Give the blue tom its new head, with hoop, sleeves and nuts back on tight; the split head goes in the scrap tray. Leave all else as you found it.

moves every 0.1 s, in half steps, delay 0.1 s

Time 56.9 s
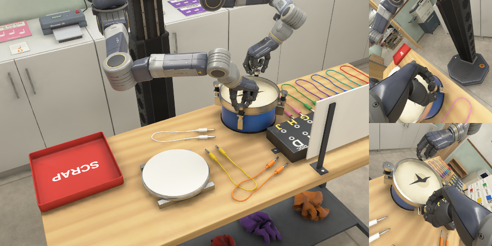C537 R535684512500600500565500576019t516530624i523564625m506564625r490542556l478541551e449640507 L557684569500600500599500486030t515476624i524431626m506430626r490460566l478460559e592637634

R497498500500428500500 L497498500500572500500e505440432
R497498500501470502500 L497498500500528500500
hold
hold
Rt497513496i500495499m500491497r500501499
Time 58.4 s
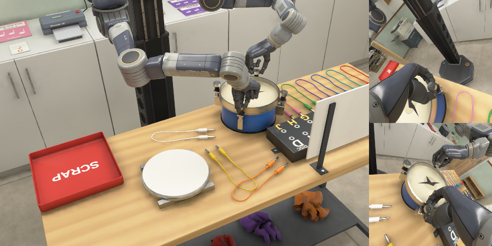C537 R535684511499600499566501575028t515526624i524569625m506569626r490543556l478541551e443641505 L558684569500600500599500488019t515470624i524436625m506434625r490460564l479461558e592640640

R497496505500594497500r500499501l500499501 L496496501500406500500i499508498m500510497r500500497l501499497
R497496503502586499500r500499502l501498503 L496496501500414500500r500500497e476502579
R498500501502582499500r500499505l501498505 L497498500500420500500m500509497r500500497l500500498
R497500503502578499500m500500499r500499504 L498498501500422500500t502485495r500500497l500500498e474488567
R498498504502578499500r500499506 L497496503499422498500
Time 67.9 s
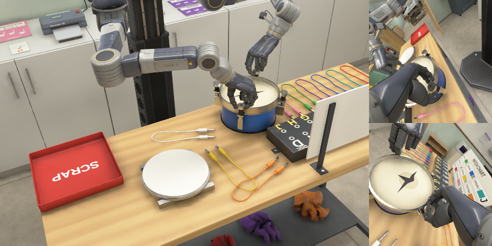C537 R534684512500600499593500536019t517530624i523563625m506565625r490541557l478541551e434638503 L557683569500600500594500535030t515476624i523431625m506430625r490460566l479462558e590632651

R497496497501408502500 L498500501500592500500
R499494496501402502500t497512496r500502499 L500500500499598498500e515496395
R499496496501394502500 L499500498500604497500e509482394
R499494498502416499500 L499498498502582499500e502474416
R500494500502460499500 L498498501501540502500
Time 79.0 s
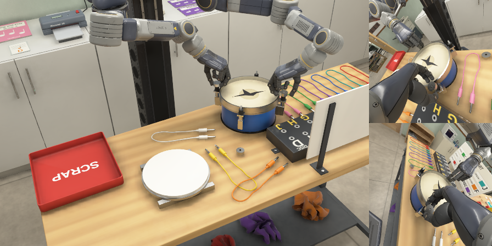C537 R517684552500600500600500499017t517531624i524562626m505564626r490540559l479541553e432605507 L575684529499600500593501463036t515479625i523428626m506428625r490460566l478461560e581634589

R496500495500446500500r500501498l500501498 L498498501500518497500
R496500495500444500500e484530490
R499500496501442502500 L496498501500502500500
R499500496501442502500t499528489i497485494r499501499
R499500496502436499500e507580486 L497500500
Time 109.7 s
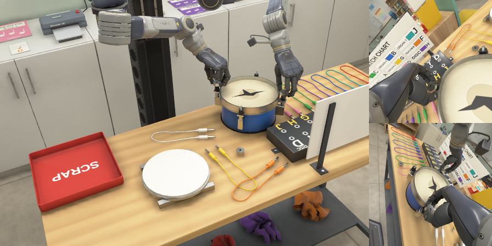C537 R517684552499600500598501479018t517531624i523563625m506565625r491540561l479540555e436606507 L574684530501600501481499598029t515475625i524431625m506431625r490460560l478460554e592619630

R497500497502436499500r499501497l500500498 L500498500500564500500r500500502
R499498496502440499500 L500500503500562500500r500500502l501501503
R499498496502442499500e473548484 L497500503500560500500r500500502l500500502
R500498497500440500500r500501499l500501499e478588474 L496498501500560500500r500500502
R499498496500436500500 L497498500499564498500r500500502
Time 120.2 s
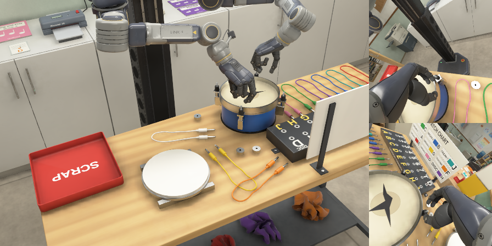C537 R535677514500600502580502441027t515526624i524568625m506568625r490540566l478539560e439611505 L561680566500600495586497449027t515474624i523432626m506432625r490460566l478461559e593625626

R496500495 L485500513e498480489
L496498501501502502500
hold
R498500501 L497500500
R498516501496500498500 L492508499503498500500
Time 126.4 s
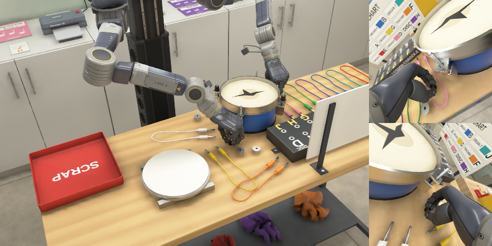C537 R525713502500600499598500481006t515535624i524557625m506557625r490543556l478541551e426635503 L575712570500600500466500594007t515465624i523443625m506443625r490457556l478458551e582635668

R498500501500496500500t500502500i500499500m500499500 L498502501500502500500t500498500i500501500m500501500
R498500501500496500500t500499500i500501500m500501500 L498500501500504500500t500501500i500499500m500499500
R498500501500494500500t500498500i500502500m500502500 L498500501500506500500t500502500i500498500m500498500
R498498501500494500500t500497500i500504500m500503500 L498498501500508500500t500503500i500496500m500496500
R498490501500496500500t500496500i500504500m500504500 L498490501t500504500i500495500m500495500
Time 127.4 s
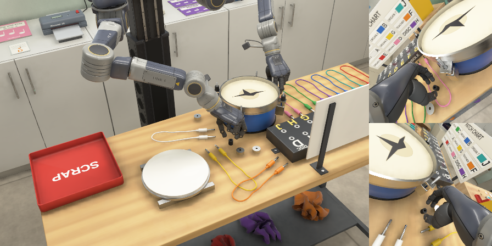C537 R525702502500600499599500489025t515527624i524567625m506567625r490541562l479539557e424629502 L575706570499600500473499596025t515473624i524433625m506433625r490459562l479460556e582624667

R497392521500482500500r500500502l500500502e486458502 L498438494500512500500t500501500r500500502l500500502e497412479
R493390532500472500500e490462503 L497428484499514498500e494422481
R491390545500462500500r500499502e493474504 L498428473499514498500r500501502l500500501e497462487
R489396554501450502500l500500501e501484502 L497432463500514500500l500500501e506502489
R489406567501438502500e516494500 L498440452500516503500
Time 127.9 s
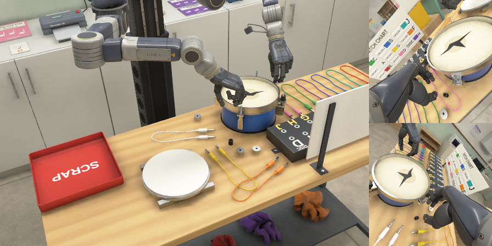C537 R523672512500600499598500519027t515526624i523568625m506567625r490541565l478539559e421620503 L575688565500600500486500599027t515474624i524433625m507432625r490459565l478460558e582610664

R490418580501426502500e530502498 L497448442498516501500
R486436594501414502500e548508498 L495460433500516500500r500500501e531522444
R482456602501406502500e564512501 L497468429500514500500l501501501e533536434
R483490607501404502500e576522503 L497480426500514500500e530526427
R485524602501408502500e580532508 L497486426500514500500e524516424
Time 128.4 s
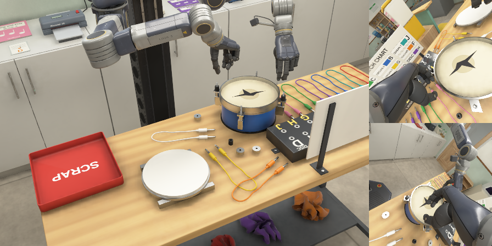C537 R520658537500600499554501584027t515526624i523568625m506567625r490541565l478539559e434622503 L575678546499600500500500600027t515474624i524433625m507432625r490459566l479461560e589615648

R487560583501424502500e567544508 L496494427500514500500e519514423
R488584560500444500500e549550508 L495498433499514498500e514516433
R490582535500468500500e526546506 L495502449499510498500e508518445
R495564515500488500500e511536504 L496502464499506498500e504512462
R497534505e501520502 L496500483e501504480
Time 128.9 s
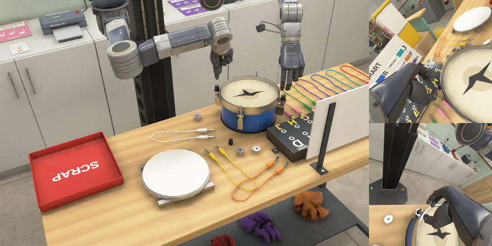C537 R518676551500600500512501599027t515526624i523568625m506567625r490541565l478539559e445633505 L574677530500600501511499599027t515474624i524433625m507432625r490459566l479461560e592618632

R497510503500500500500e500508500 Le501502492
Re500500500
hold
R497504500 L498502501
R497522500 L498520501
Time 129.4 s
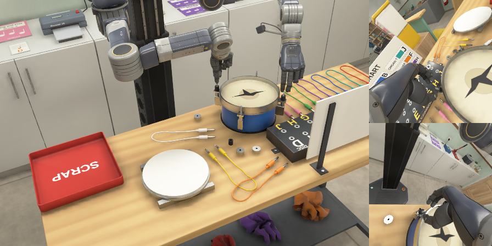C537 R518678551500600499512501599027t515526624i523568625m506567625r490541565l478539559e445634505 L574678529500600500511500599027t515474624i524433625m507432625r490459566l479461560e592619632

R496538498 L498538504
R497540500 L497542503e503522497
R497534500 L498534501e502514496
R497518503 L498518501e500506494
R496506501
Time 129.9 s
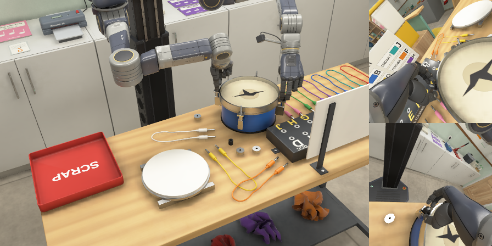C537 R518687551500600500512500599027t515526624i523568625m506567625r490541565l478539559e445639505 L575687530500600500511500599027t515474624i524433625m507432625r490459566l479461560e593623631

L496498501
hold
Rt500503500i500496500m500496500 Lt500497500i500504500m500503500
Rt500511500i500489500m500489500 L498500501t500489500i500511500m500511500
R498500501t500504500i500499500m500499500 Lt501497500i500502500m500501500r500500499l500500499
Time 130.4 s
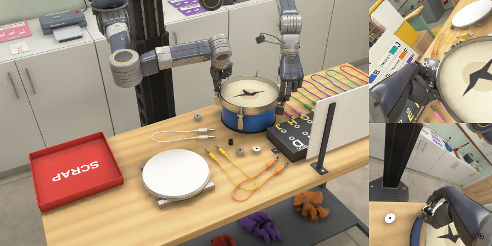C537 R518687551500600500512501599018t515530624i523563626m506563625r490541565l478539559e445639505 L574687530500600500511500599018t515470624i524437626m507436625r490459566l479461560e593623631

R498502501i500498500m500498500 L498502501t500499500i500503500m500501500r500501500l500499500
Rt500503500i500496500m500496500 Lt500497500i500504500m500505500
R496502501t500503500i500495500m500495500 L496500501t500497500i500505500m500504500
Rt500504500i500496500m500496500 L496500501t500496500m500505500
R497502500t500502499i500498499m500499499 L496502501t500499500i500502499m500501500l500501500
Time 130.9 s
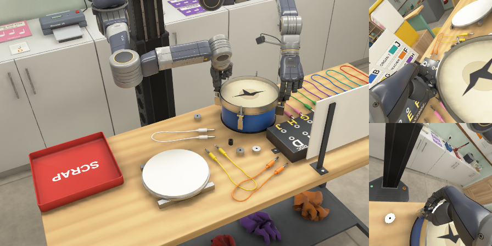C537 R518688551500600500512500599010t515534624i524559626m506558626r490541565l478539559e445639505 L574688530500600500511500599010t515467624i524442626m507441625r490460566l479460560e593623631

R498498501t500506498i499497498m500498498r500500499l501500499 L496498501t501495499i499504499m499503499r500499498l500500498
R498482501t501510497i499495498m500496498r500500497l501500497e499488498 L498482501t501492497i499505498m499503498r500500497
R497462500t501510497e497478497 L498462501t501491497i499506498m500504498r500500497l501500497
R496452501500502500500r500500497l501500497e497478497 L497450503t501492498r500500497l501499497
R490454501500510500500i499494498m500495498r500500497e488478495 L498450504500498500500t501493498i499505499r500500497
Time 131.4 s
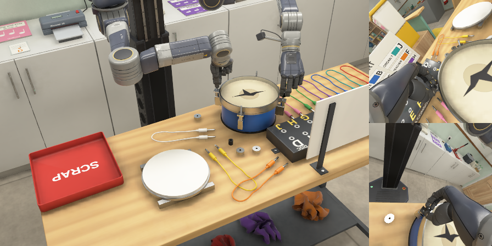C537 R518681551500600500513500599007t516536624i524559625m506558625r490541562l479540556e445636505 L574681530500600500511500599007t515465624i524443625m507442625r490460563l479460556e592620632

R467464489500534500500l500500498e434482485 L506462516500494500500r500500497l500500498
R437478475500562500500r500500497l500500498e379484482 L514480535500488500500r500500497l500500498
R409502465500584497500e333496496 L525516557500482500500
R395526461499600498500r499501497l500501498e304496518 L533548575500476500500t501492498r500499497l500499498
R401552464500606500500e317492541 L535570581500472500500l500499498e487518571
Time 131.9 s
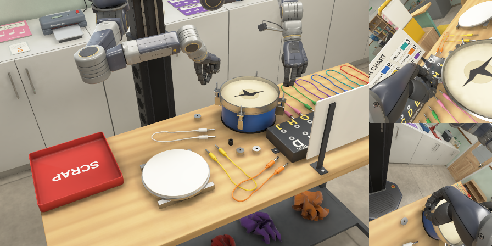C537 R500679544500600499568501573007t516536624i524558625m506557625r490541558l479540553e410632504 L580682541500600500497500600007t515465624i524443626m507442625r491460559l479459553e591618644

R413570469501604502500e347488558 L538578578500472500500i499505498e486518560
R439572478502590499500t500509497r500501499l500501499 L533570564500476500500t501491497i499506498m499504499r499499499l500499498
R463572487502574499500 L525564550500480500500
R472568489500566500500 L521558543502482499500t502490497r499499499
R479570491500566500500r500501499l500500499 L518558540502484499500i498506498m500504498r500498499
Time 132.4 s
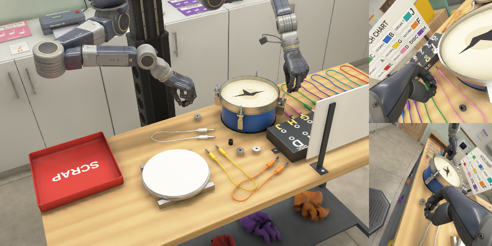C537 R485699538500600501600500502007t516536624i524558625m506557625r490542557l478541552e384635516 L589700558500600500475500597006t514465624i524444626m506442625r490458556l478458551e587625658

R488570495499566498500 L517558538500484500500
R495560497497552500500 L512552529500486500500
R497542497497528500500 L505538515e497530503
R497524497498510501500 L500522503e502512496
R499510498498502501500 L499508498e502506496
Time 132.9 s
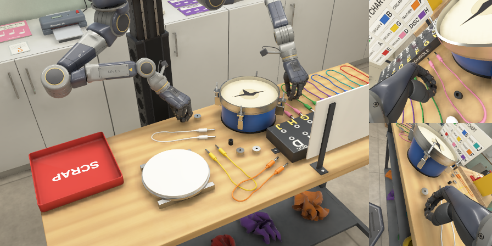C537 R483713538500600500594500465007t516536624i524558625m506557625r490543556l478541551e382658525 L592712564499600500467500594006t515465624i524444626m506443625r490457556l478458550e585633662

L497502500e502500496
Lt502490497
hold
R498500501500502500500t500505499i499497499m500498499 L498500501500498500500t501495499i499503499m500502500
R498500501500504500500t500501500i500499500m500499500 L498500501500496500500t499500500i500501500m500501500
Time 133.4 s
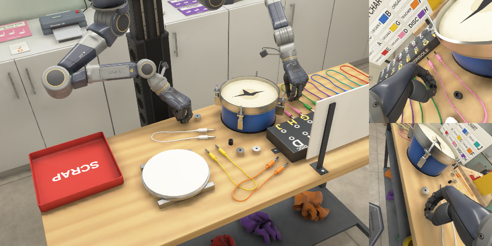C537 R483713537500600500593500464007t516535624i524558625m506557625r490543556l478541551e382659525 L591713563500600500466500594007t515465624i524444626m506443625r490457556l478458550e585633662

R498500501500506500500t500499500i500502500m500502500 L498500501500494500500t500501500i500498500m500499500
R498500501500506500500t500498500i500503500m500503500 L498500501500494500500t500502500i500497500m500497500
R498494501500506500500t500496500i500504500m500504500 L498494501500494500500t500503500i500496500m500496500
R498486501t500493500i500507500m500509500r500499502l500499501 L498486501500494500500t500508500i500490500m500491500r500501502l500501501
R498476501500504500500i500506500r500497503l501497503 L498476501t501506500r500503503l501502505
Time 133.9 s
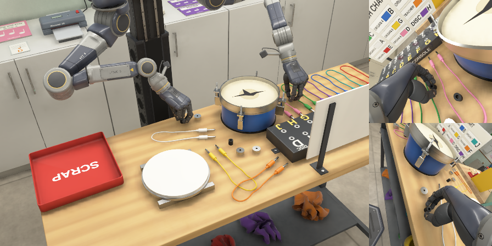C537 R483712538500600500591500460018t516530624i524563625m506563625r490542556l478541551e383661525 L591712563499600500461500592017t514470624i524438626m506437625r490457556l478458551e585635662

R500464500502506499500r500498506l501498505 L498466501r500501505l500501504
R519448494509516495500r500499504 L492452497497500508500r500501503l501502504
R546434487518534490500t500499500i500501500r500500503 L481440490493500519500r500500502l500501504
R570428480523546483500r500500502l500500502e585538470 L469430482489500528500r500500502l501501504
R584428475526552478500r500500502e599534468 L457424474486498533500r500500502l500500503
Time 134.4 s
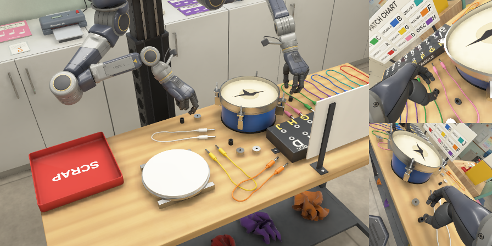C537 R493697535509599511580500439026t515526624i524568625m506568625r490540562l478539556e394665520 L587698561487599495461499592027t515474624i524432626m506432625r490459562l479461558e584627664

R590430476526554475500r500500502l501500502e607528471 L451422471485498534500i500501499r500500502
R591432477522554473500r500500502l501500502e610518477 L448424471485500534500r500500502
R582438479516550473500r500500502e599508483 L452436475486500530500r500500502
R565452484512540477500l500500501 L462452480490500522500r500500502
R539470490507526484500 L474470488493500514500
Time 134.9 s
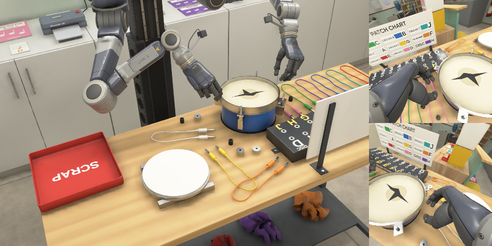C537 R517680529538591519544500410026t515526624i524568625m506568625r490540565l479539559e421669515 L575680553461590483460500592026t515474624i524433625m506432625r490459565l478461559e584628664

R516486497 L488488495
Lr500501501
hold
hold
hold
hold
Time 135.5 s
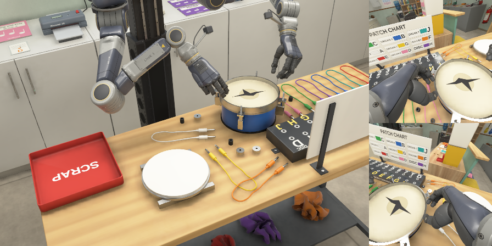C537 R519678529542589518540500408026t515526624i524568625m506568625r490540566l479539559e424670515 L573678552458589482460500592026t515474624i524433625m506432625r490460566l478461559e584628664

Lt500504501i500494502m500503498
Lt499516502i497481503m499516486
Lt500528501i495471501m499523469
Lt500531498i493471497m500517459
Lt501522497i494482496m501507468
Lm501502485
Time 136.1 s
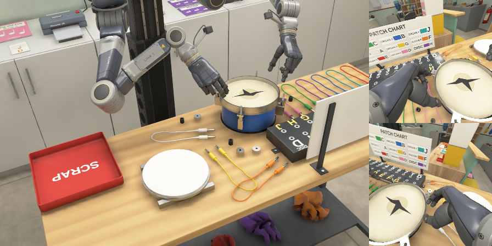C537 R519678529542589518540500408026t515526624i524568625m506568625r490540566l479539559e424670515 L573678552458589482460500592062t515505625i518399626m505456585r490460566l478461559e584629664

Lt500504499m501501494
Lm500500497
hold
Rt499496501i499506501m500496498
Rt499484503i497518503m499484487
Rt499472501i494529501m499477469
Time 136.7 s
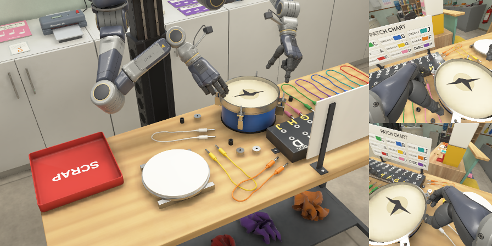C537 R519678529542589518540500408030t515524625i523572626m506565623r490540566l479539559e424670515 L573678552458589482460500592071t515512623i515395624m506457575r490460566l478461559e584629664

Rt500469498i493529497m500483459
Rt501478496m501493467
Ri497508497m501498485
Rm500499494
Rm500500497
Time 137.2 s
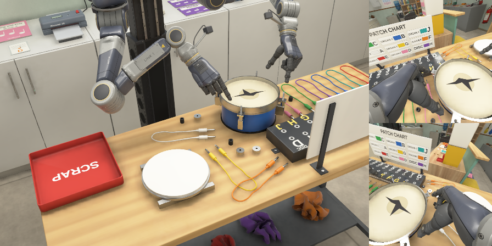C537 R519678529542589518540500408069t515489623i515604624m506543577r490540566l479539559e424670515 L573678552458589482460500592071t515512623i515395624m506457575r490460566l478461559e584629664

Rt500499500m500501498
hold
hold
hold
R497518500t500502501i500498501 L496514501t500499500i500505501
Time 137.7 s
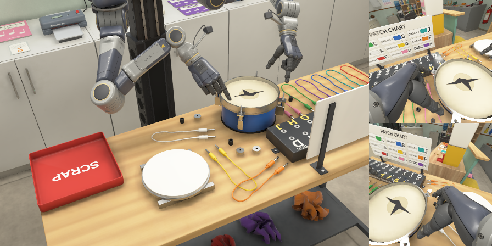C537 R519678529542589518540500408070t515488623i515603625m506544574r490540566l479539559e424670515 L573678552458589482460500592071t515512623i515395624m506457575r490460566l478461559e584629664

R497536500t500510502i500495501e489512509 L494532500t500491501i500509501e502512496
R497546503t500511501e480522517 L494544500i500509501e503518495
R496546501t500506500i500496500e477526522 L497546500500500500500t500493501e502524496
R497540503e481520521 L497540503t500496501i500505501e502522496
R498528501t500504501i500495501m500500499 L497528503t500491501i500510501m500500498r500499498l501500499e500516497
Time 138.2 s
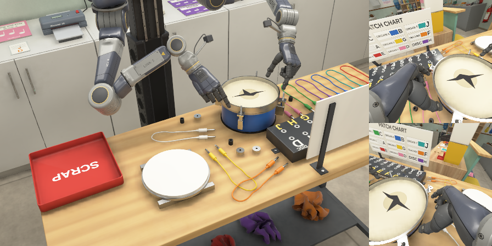C537 R519689529542589518540500408056t515498624i515596626m506544574r490540566l479539559e419675519 L573688552458589482460500592056t515503624i515405625m506457575r490460566l478461559e584634664

R497514500t500501500i500498500m500500499 L498512501t500498500i500503500m500500499r500499500l501500500e502504496
Rt500506501i500496501 Lt500493500i500506500m500500498r500500498l500500499
Rt500512501i500490501m500500497r500500498l500501498 Lt500503499i500494499m500500501r500500501l500500501
Rt500518500i500484501r500500497l501500497
Rm500500497r500500497l501501497
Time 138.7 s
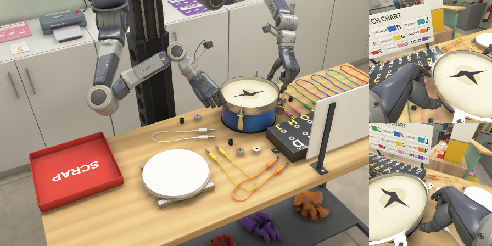C537 R519692528542589518540500408042t515508626i515586627m506544572r490540564l479539558e418676520 L573691552458589482460500592049t515497625i515410626m506457573r490460566l479461559e584634663

R500498503t500488499i500509499m500500503r500500502l500500502 L496500501
R505498506i500516498r500500502l500500502 L493500498
R510498505r500500502 L489500496
R510498505r500500501l500500501 L487500498
R508498506 L486498496
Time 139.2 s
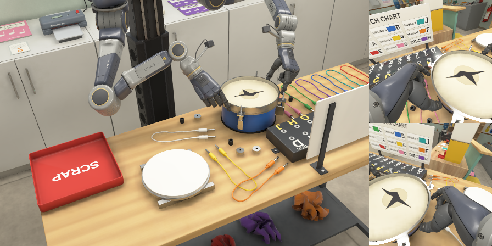C537 R521691529542589518540500408053t515500625i515594625m506544574r490540565l479539559e421676519 L572691552458589482460500592053t515500624i515406625m506457574r490460566l479461560e585634663

R508498506 L486498496
R507500505 L487498498
R504500505i500499500 Li500500501
R503496503t503501500 L490496498
R501488504i501498501 L492488499t503500501
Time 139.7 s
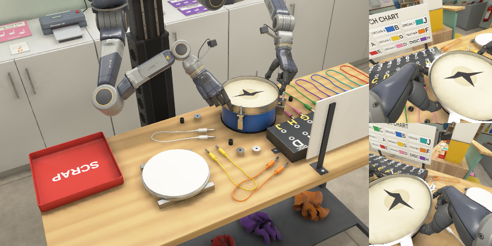C537 R522691530541589518539500408056t512498624i514595625m506544574r490540566l479539559e422676519 L570691551458589482460500592055t512501624i514404625m506457574r490460566l479461560e585633662

R501476504t505502500i502498501 L493476498t504500501i502502501
R501460504e518478484 L493460498t505499501i503503501
R500450506t506502501e523472480 L492450499t504498500i502501500
R500448506t506503501i502498501e524474482 L490448501t503498500m500500499r500500499l500500499
R501458504t507503501i503497501e522478486 L490456501
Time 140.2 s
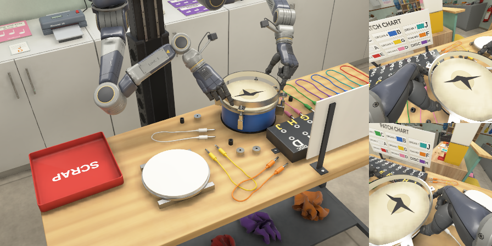C537 R522683530541589517539500408056t513498624i514595625m506544574r490540566l479539559e427671515 L570683551459589482460500592056t512502624i514404625m506457574r490460566l479461560e585628663

R501476504 L492474499t503497501r500500498
Rt504503501i501499500
Rt502503501m500500499
Rr500500499l500500499
R497490500 L488490495
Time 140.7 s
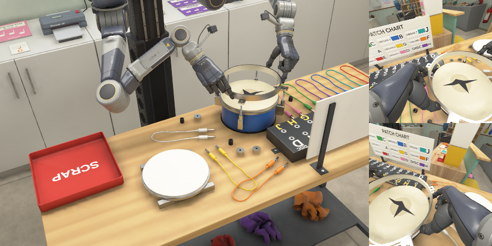C537 R523679530541589517539500408056t512499624i514596625m506544574r490540566l479539559e428669514 L570678551459589482460500592056t511501624i514403625m506457573r490460564l479461559e585627663

R488474489m500500499 L480474486
R472466474 L467464471e514468461
R454470453 L449468449e522458436
R441480437 L434478433498500501500e526460420
R436490431 L427488428e523468404
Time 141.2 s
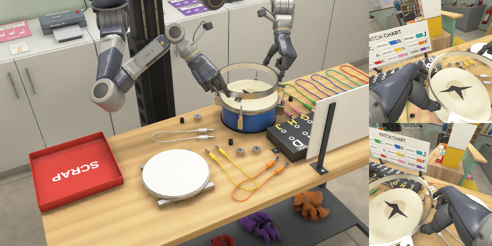C537 R516673522541589517539500408056t512499624i514596625m506544573r490540565l478539558e418668514 L563672543458589482460500592056t512501624i514403625m506457573r490460564l479461559e589619651

R436496431 L427496428e518474398
R437502433 L429500429
R437504433500498500500 L430504431e511518399
R439508432 L430506431e504534394
R439512432 L430510431500498500500e497526395
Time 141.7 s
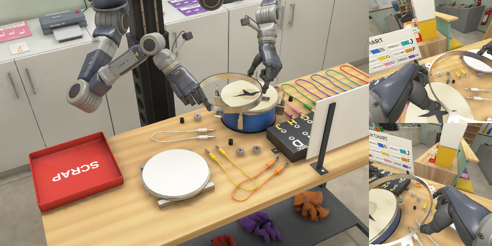C537 R498673503541589518540500408056t512499624i514596625m506544573r490540565l478539558e399671522 L546673524458589482460499592056t512501624i514403625m506457573r490460564l479461559e592619624

R437514433 L430512431e487512395
R437514433 L430514431e479512399
R438516434499498498500 L432516430e471520399
R438520434 L433520431e466520405
R441524435 L433522434498498501500e460520410
